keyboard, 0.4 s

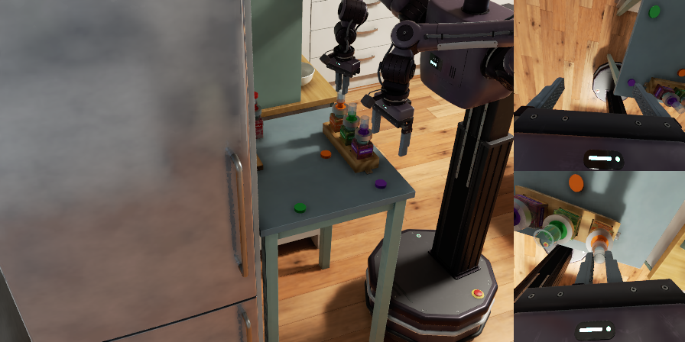R 264 993 1767, 1 100 0, -68 0 73, 17. L 322 864 1262, 0 100 0, -42 0 91, 110. Base. Camera 2058, -2 60 80, 100 3 0

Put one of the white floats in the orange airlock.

R> z13
